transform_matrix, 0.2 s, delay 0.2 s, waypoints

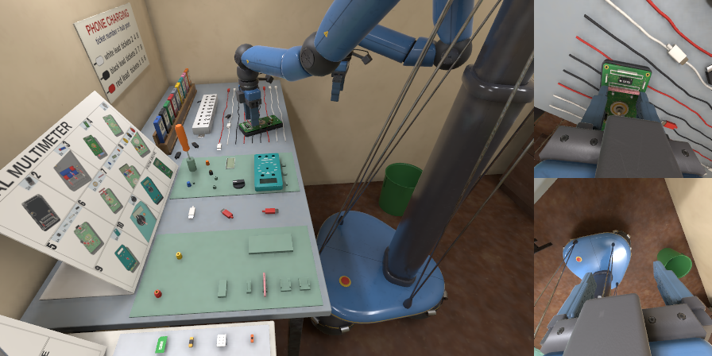R 266 -250 99, 0 0 -100, 0 -100 0, 94. L 545 -54 42, 0 0 -100, 73 -69 0, 47. Base. Camera 153 751 509, 30 -70 -65, -93 -36 -4
right matrix: 1.000 -0.002 0.000 0.266 -0.002 -1.000 -0.005 -0.250 0.000 0.005 -1.000 0.099; gripper: 0.094
left matrix: 0.686 0.728 -0.003 0.545 0.728 -0.686 0.003 -0.054 0.000 -0.004 -1.000 0.042; gripper: 0.047
base: 0.000 0.000 0.000

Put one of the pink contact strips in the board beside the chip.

right matrix: 1.000 -0.002 0.000 0.265 -0.002 -1.000 -0.005 -0.250 0.000 0.005 -1.000 0.099
left matrix: 0.686 0.728 -0.002 0.545 0.728 -0.686 0.002 -0.054 0.000 -0.003 -1.000 0.032; gripper: 0.044
